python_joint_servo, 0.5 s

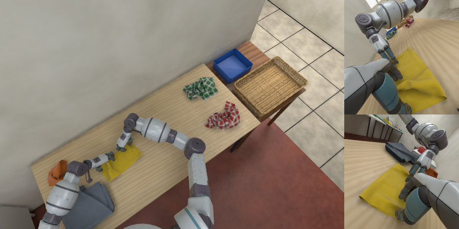R joints 90 35 -55 81 97 -83 -65, 772 -114 22, 0 3 -100, -20 98 3, 32, tips 22 32 153, 30 85 154, 6 85 154. L joints 100 43 -77 96 94 -56 -32, 739 66 21, 1 -2 -100, -21 98 -2, 86, tips 21 -6 154, 30 -110 155, 6 -115 154. Torso joints 378. Base. Camera 175 -168 1500, 38 -22 -90, -56 -83 -4
right.servo_j([1.567, 0.606, -0.968, 1.413, 1.690, -1.446, -1.138])
right.gripper.move(0.032)
right.move_thumb(0.022, 0.032, 0.153)
right.move_index(0.030, 0.085, 0.154)
right.move_middle(0.006, 0.085, 0.154)
left.servo_j([1.745, 0.752, -1.345, 1.684, 1.634, -0.980, -0.564])
left.gripper.move(0.086)
left.move_thumb(0.021, -0.006, 0.154)
left.move_index(0.030, -0.110, 0.155)
left.move_middle(0.006, -0.115, 0.154)
torso.move(0.378)
base.move(0.000, 0.000, 0.000)

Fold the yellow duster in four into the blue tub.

right.servo_j([1.567, 0.606, -0.968, 1.412, 1.691, -1.446, -1.140])
right.gripper.move(0.033)
right.move_thumb(0.022, 0.031, 0.153)
left.servo_j([1.730, 0.774, -1.317, 1.696, 1.700, -0.920, -0.614])
left.gripper.move(0.089)
left.move_thumb(0.021, -0.004, 0.154)
left.move_index(0.030, -0.112, 0.155)
left.move_middle(0.006, -0.114, 0.154)
